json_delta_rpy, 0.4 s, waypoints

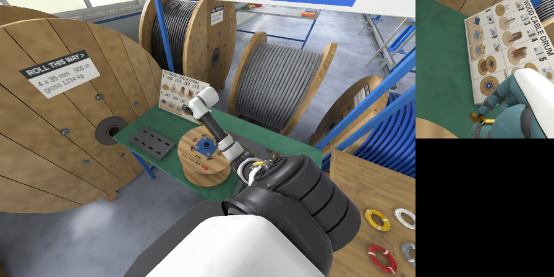R 525 -388 1014, 2 -3 -100, 98 -22 2, 3, tips 15 34 125, 16 60 125, 7 45 63, -10 43 56, -22 41 51. Base. Head -41 51. Camera 49 -55 1546, 47 -41 -78, -66 -76 0

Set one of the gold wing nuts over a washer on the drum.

{"arm": {"position": {"x": 3.0, "y": -1.2, "z": -1.8}, "rotation": {"roll": 0.1, "pitch": 0.2, "yaw": 0.0}, "grip": 0.00, "thumb": {"thumb_x": 1.1, "thumb_y": 11.4, "thumb_z": -3.2}, "index": {"index_x": 1.0, "index_y": -10.6, "index_z": -3.1}, "middle": {"middle_x": 0.0, "middle_y": 0.0, "middle_z": -0.1}, "ring": {"ring_x": -0.1, "ring_y": 0.3, "ring_z": -0.3}, "little": {"little_x": 0.7, "little_y": -0.8, "little_z": 0.1}}, "base": {"forward": -34.0, "left": 15.4, "turn_left": -0.3}}
